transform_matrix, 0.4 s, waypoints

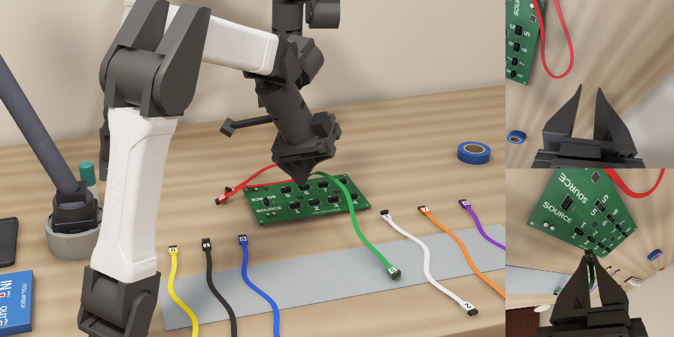R 367 13 71, 45 8 -89, 45 84 30, 13. L 352 238 109, -3 -1 -100, -35 94 0, 26. Camera 131 -959 630, 14 87 -48, 98 -17 -2
right matrix: -0.771 0.450 0.451 0.367 0.537 0.840 0.080 0.013 -0.343 0.303 -0.889 0.071; gripper: 0.013
left matrix: -0.936 -0.350 -0.031 0.352 -0.350 0.937 -0.008 0.238 0.031 0.003 -0.999 0.109; gripper: 0.026

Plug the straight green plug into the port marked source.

right matrix: -0.700 0.181 0.691 0.347 0.268 0.963 0.020 0.031 -0.662 0.199 -0.723 0.074; gripper: 0.003
left matrix: -0.937 -0.348 -0.035 0.352 -0.348 0.938 -0.009 0.238 0.035 0.004 -0.999 0.109
